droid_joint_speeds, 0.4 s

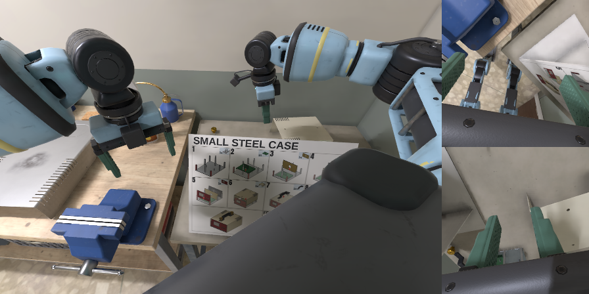R joints 121 58 -106 90 93 -100 -25, 475 -428 216, -13 -18 -97, 82 -57 0, 36. L joints 110 7 -81 88 96 -100 82, 431 -31 267, 0 0 -100, 0 -100 0, 110. Torso joints 489. Base. Camera 122 -42 565, 61 -36 -70, -51 -86 0

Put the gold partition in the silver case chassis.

[-0.29, -0.57, 0.01, -0.35, 0.03, 0.28, 0.25, 0.68, 0.00, 0.00, 0.00, 0.00, 0.00, 0.00, 0.00, 0.00, 0.000, 0.000, 0.000, 0.000]
